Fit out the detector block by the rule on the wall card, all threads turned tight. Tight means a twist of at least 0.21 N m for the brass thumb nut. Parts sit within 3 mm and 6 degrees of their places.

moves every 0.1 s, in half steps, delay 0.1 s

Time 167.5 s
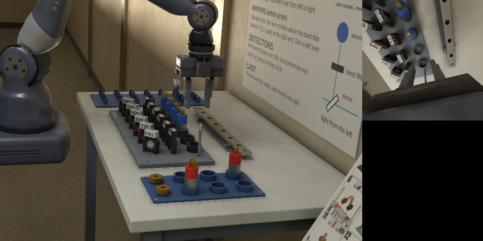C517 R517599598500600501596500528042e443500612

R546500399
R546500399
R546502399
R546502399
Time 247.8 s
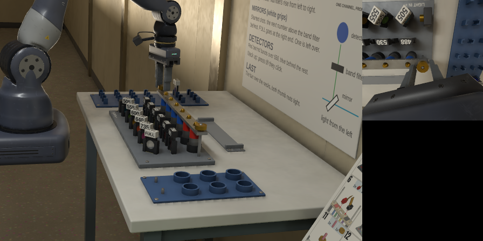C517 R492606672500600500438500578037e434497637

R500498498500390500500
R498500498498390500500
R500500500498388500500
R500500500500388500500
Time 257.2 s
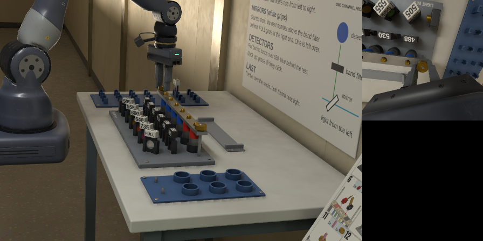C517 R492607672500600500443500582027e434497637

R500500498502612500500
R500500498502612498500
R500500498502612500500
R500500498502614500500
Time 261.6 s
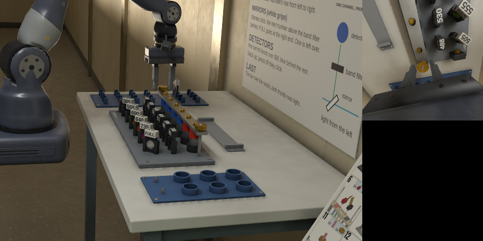C517 R492607672500600500411500455037e434497637

R498500498500390500500
R500498498498388500500
R500498500500394500463
R500500500500434500500
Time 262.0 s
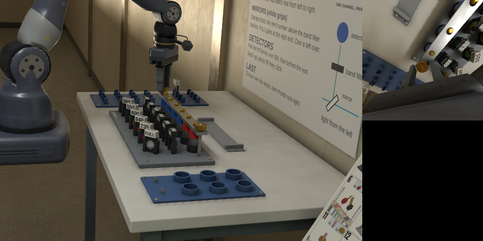C517 R492607672500600500473500404037e434498637

R498500498500476500500
hold
R498500498500508500500
R498500498500548500500
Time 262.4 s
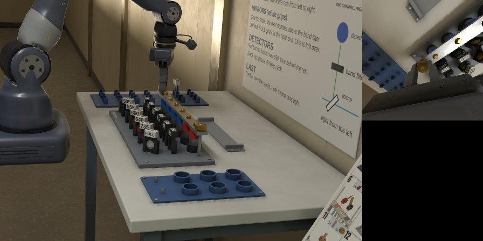C517 R492607672500600500492500400027e434498637

R498500498500590500500
R498500498500608500500
R498500498502612498500
R498500498502610498500
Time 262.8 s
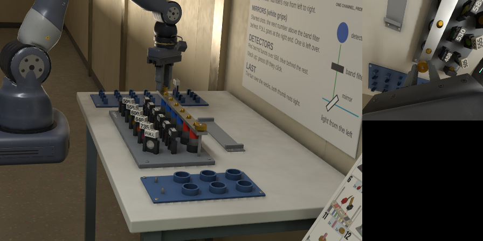C517 R492607672500600500432500426027e435498637

R498500498502612500500
R500500498502612500500
R500500498502612500500
R500500500502612500500
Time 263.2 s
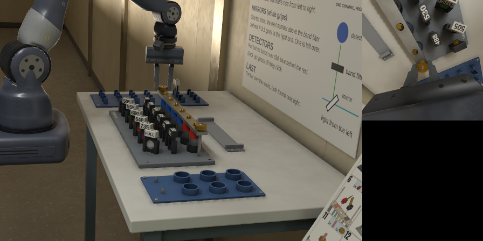C517 R492607672500600500400500501027e434498637

R500500500502612500500
R500500500502610500500
R500500498502612500500
R500500498502612498500
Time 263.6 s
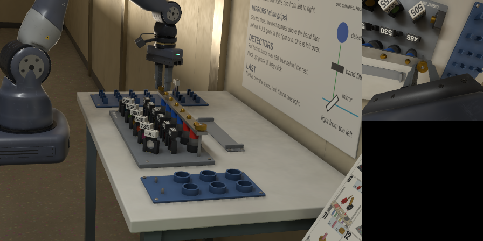C517 R492607672499600500434500575027e435498638

R500500498502612498500
R500500498502614500500
R500500498502612500500
R500500498502612500500
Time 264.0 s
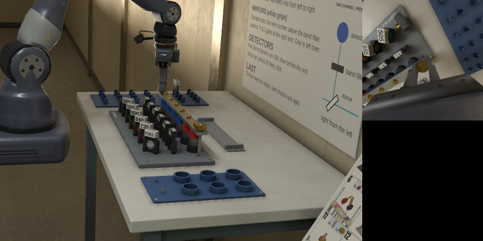C517 R492607672500600500513500599027e434498637

R500500498502614500500
R500500498502612498500
R500500498502612498500
R500500498502612498500
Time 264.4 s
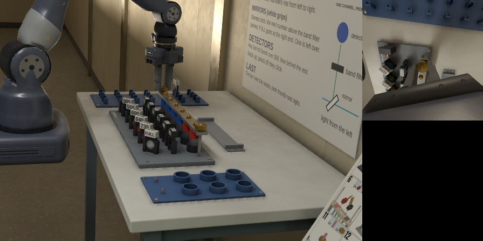C517 R492607672500600500583500556027e435498638

R500500498502612498500
R500500498502612498500
R500500498500614498500
R500500498500612500500
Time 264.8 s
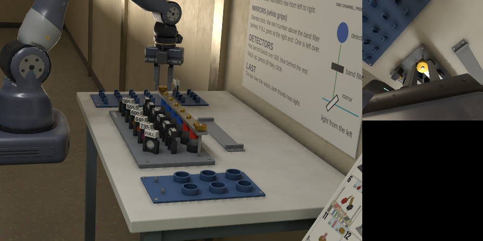C517 R492607672500600500597500474027e435498637

R500500498500604500500
R500500498500564498500
R498500498500522498500
hold
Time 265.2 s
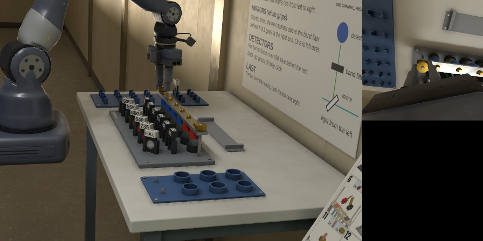C517 R492607672500600500565500424027e435498638

hold
R498500498500498500510
hold
hold
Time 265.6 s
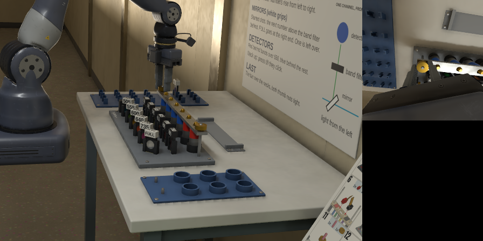C517 R492607672500600500565500424034e435498638

R500498498
R500498498500494500500
R500498498500458500500
R500498498500418500500
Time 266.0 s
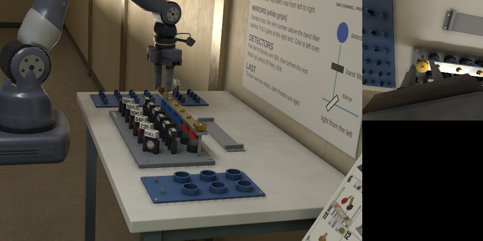C517 R492607672500600500569500428037e435498637

R500498498500398500500
R500500500500394500500
R500500500500396500500
R500500498500398500500
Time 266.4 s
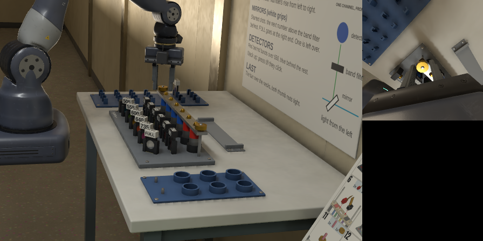C517 R492607672500600500600500495037e435498637

R498498498500396500500
R498498498500396500500
R500498498500396500500
R500500498500396500500
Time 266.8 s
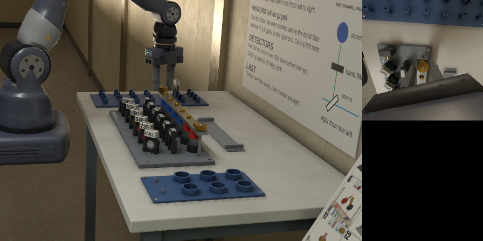C517 R492607672500600500575500566037e434498637

R500500498500394500500
R498500500498396500500
R498498500498396500500
R500498498500396500500
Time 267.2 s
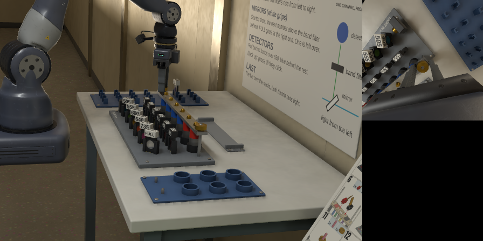C517 R492607672500600500505500600037e435498638

R500498498500396500500
R500500498500396500500
R498500498500396500500
R500498498500398500500
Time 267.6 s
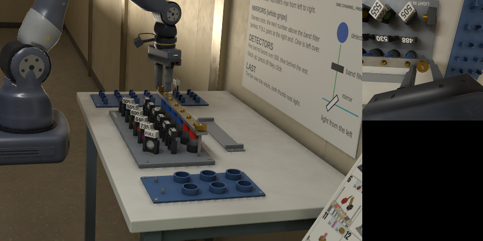C517 R492607672500600500433500574037e434498637

R500498498498396500500
R500500498498396500500
R498500500500396500500
R498498500500398500500
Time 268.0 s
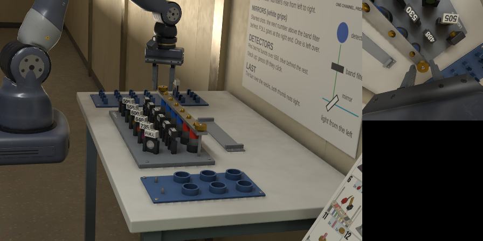C517 R492607672500600500400500506037e435498638

R500498498500394500500
R500498498500402500463
R500500498500438500500
hold
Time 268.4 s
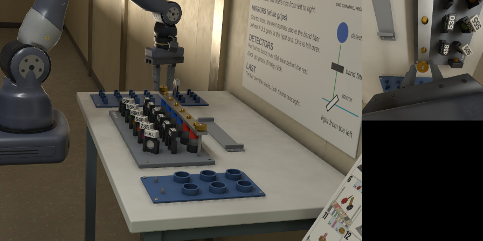C517 R492607672500600500421500438032e435498637

hold
R500500498500508500500
R500500498500544500500
R500500498500582498500
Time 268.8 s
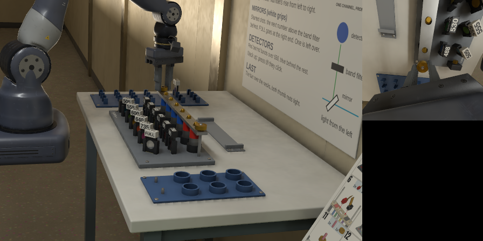C517 R492607672500600500420500440027e435498637

R500500498500600498500
R500500498502604500500
R500500498502604500500
R500500498500604498500
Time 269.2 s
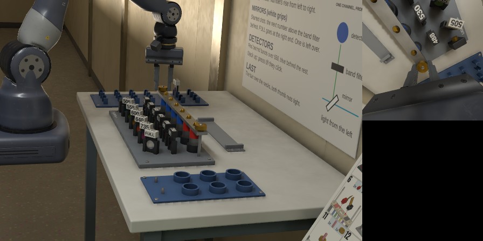C517 R492607672500600500400500510027e435498637

R500500498500604498500
R500500498500604498500
R500500498500604498500
R500500498502604498500
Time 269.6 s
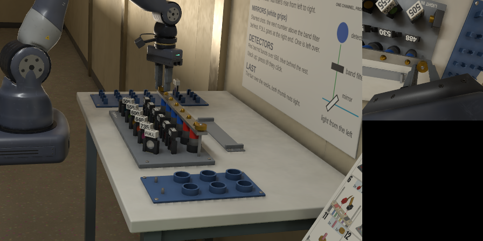C517 R492607672499600500437500577027e435498638

R500500498502604498500
R500500498500604500500
R500500498500602500500
R500500498502604500500
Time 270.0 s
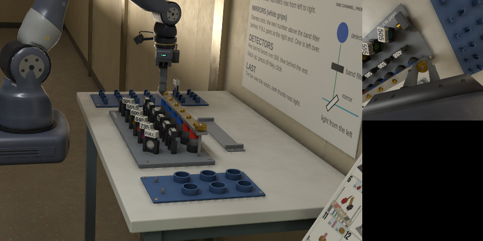C517 R492607672500600500510500600027e435498638

R500500498502606500500
R500500498502604500500
R500500498502604500500
R500500498502602498500
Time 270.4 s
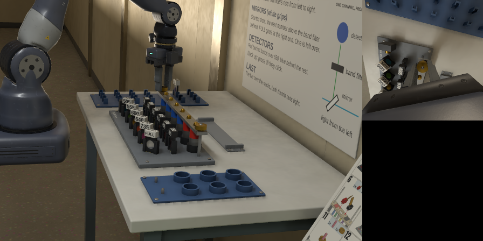C517 R492607672499600500577500564027e435498638

R500500498500584498500
R500500498500562500500
R500500498500536500500
hold
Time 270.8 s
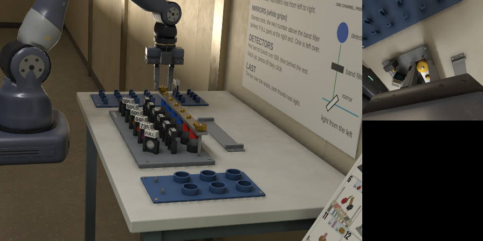C517 R492607672500600500599500515027e435498638

hold
R500500498500504500511
hold
hold
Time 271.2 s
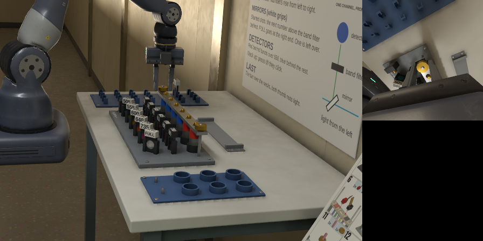C517 R492607672499600500599501513036e435498638

hold
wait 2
R500476496
R502456488500500500503
R511458454500496500500
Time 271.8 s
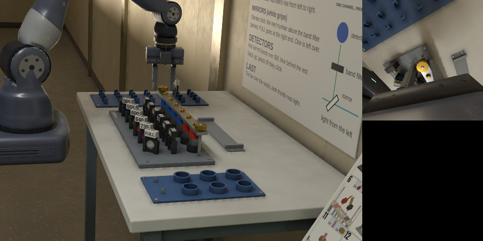C517 R492606672500600500599501512038e434497637

R522476417500490500500
R530488395500486500500
R530496393500486500500
R532498393500486500500
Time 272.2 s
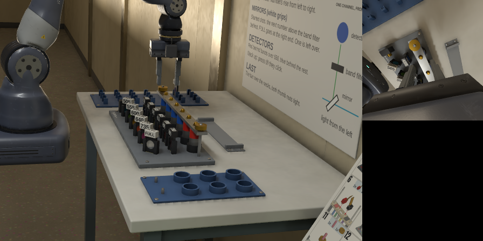C517 R496599657500600500598500518041e431495630

R532500393498486500500
R530500393498486500500
R530500393498484500500
R530500393500484500500
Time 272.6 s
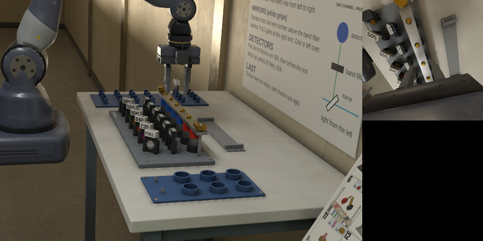C517 R503599634500600500596500528041e433495623

R532500391500486500500
R532500393498486498500
R530500395498486498500
R530500395498486500500
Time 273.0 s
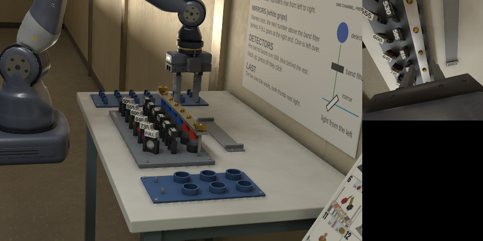C517 R510599611500600501592500539041e438497616

R530500395498486500500
R526500407498488500500
R522500421498490500500
R515504448498492500500
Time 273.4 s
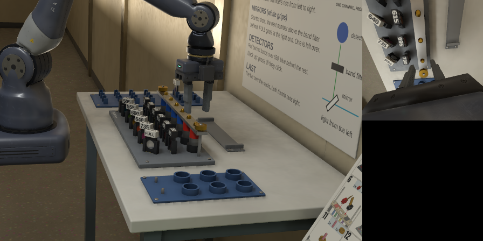C517 R516599589500600501588500548041e445501607

R507506472
R502504488
hold
hold
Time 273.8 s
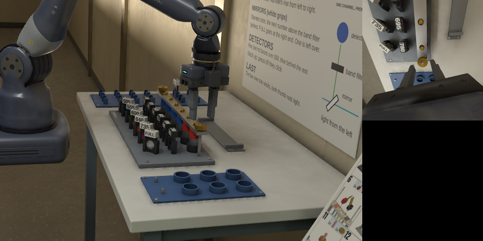C517 R519600581500600500586500551041e448503604

hold
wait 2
R498498502
hold
hold
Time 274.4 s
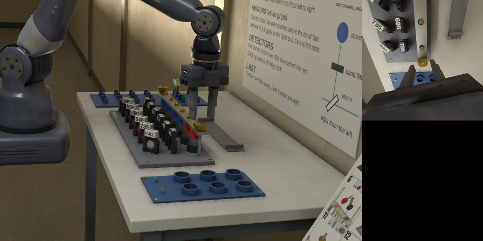C517 R518600581500600500586500551041e447503604

hold
R498514500
R500528500
R500532500
R498528500502500500460
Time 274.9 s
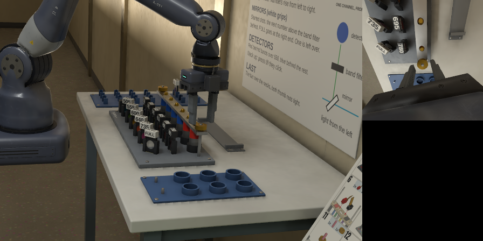C517 R519604581500600500586500551041e449503604

R498516500
hold
hold
hold
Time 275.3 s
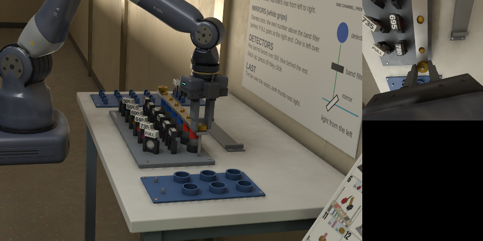C517 R518607581500600501586500551028e450505603

hold
R498500500500508500500
R498500500500546500500
R498500500500588500500
R498500500500608498500
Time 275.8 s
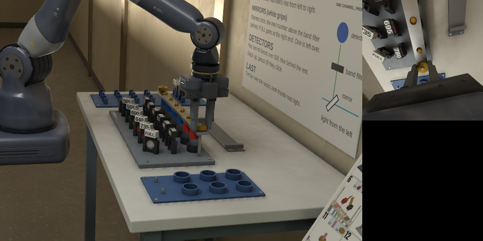C517 R518607581500600501595500530027e450505603

R498500500500614498500
R498500500500614500500
R498500500500608500500
R498498500500588500500
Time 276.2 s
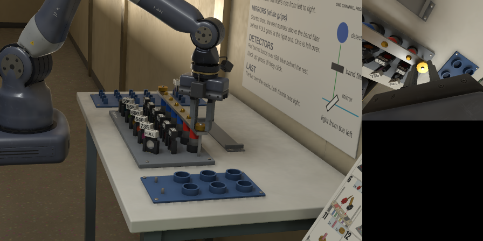C517 R519607581500600500587500451027e450505603

R498498500500566500500
R498498500500536500500
hold
hold
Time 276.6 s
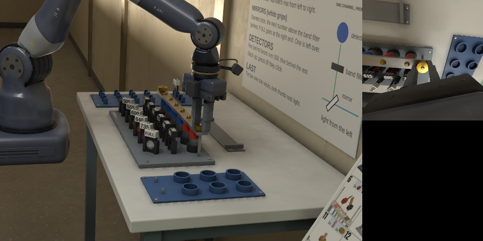C517 R519607581500600500562500422027e450505603

R498498500500504500511
hold
hold
hold
hold
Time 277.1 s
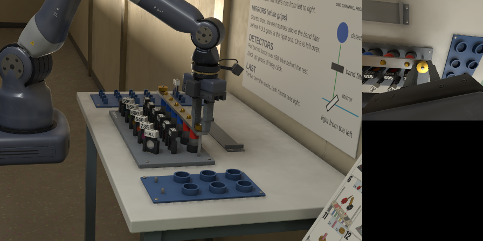C517 R519607581500600500561501421032e450505603

hold
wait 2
R500484500
R498462500500500498540
R490436498500500500540
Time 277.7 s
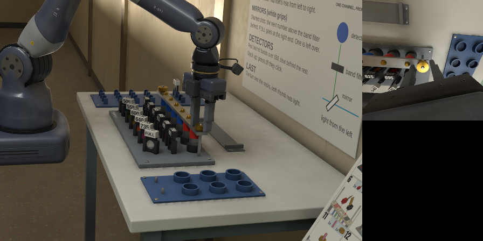C517 R519606581500600500561501420038e450504603

R482420494500500500540
R464418489500500500540
R448428485500500500540
R448444485500500500537
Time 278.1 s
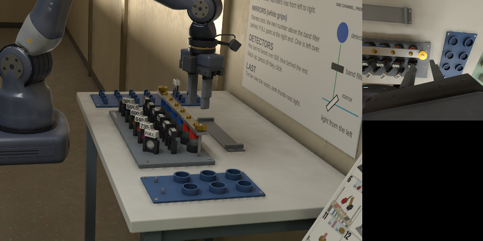C517 R514591580500600500561500420043e441499605

R456456487
R470472493
R480482494
R490492496
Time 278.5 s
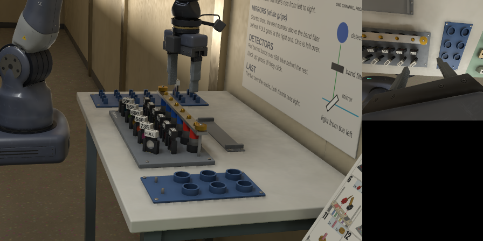C517 R505581578501600500561500420079e431495607

hold
hold
hold
hold
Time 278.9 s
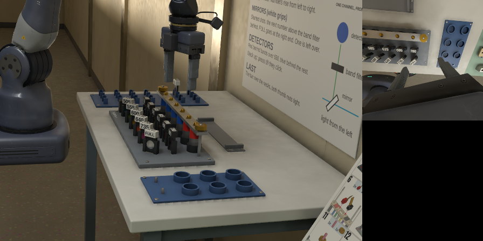C517 R504580577500600500561500420080e430495607

hold
hold
hold
hold
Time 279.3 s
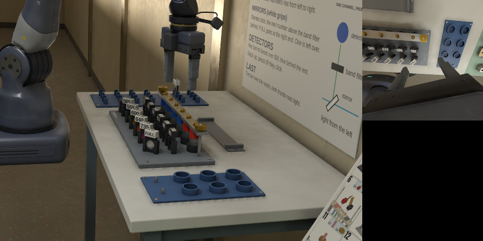C517 R504580577500600500561500420080e430495607

hold
